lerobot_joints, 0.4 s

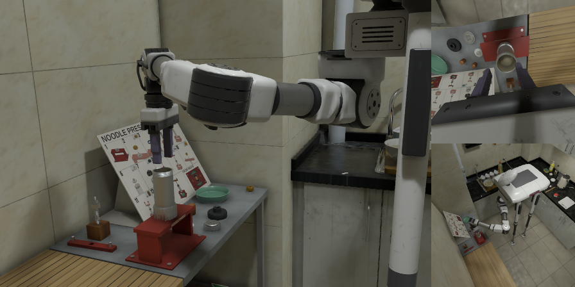R joints -70 97 80 117 79 96 127, 662 79 244, 0 0 -100, -9 100 0, 50. Torso joints 655. Base. Camera 126 920 501, 41 -88 -23, -91 -42 -4
{"j1.pos": -69.6, "j2.pos": 97.0, "j3.pos": 80.0, "j4.pos": 116.6, "j5.pos": 79.3, "j6.pos": 95.6, "j7.pos": 126.7, "grip.pos": 46, "t1.pos": 654.8, "forward.pos": 0.0, "left.pos": 0.0, "turn_left.pos": 0.0}

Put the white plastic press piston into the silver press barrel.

{"j1.pos": -61.3, "j2.pos": 102.3, "j3.pos": 82.1, "j4.pos": 116.0, "j5.pos": 75.7, "j6.pos": 91.6, "j7.pos": 77.8, "grip.pos": 29, "t1.pos": 654.8, "forward.pos": 0.0, "left.pos": 0.0, "turn_left.pos": 0.0}
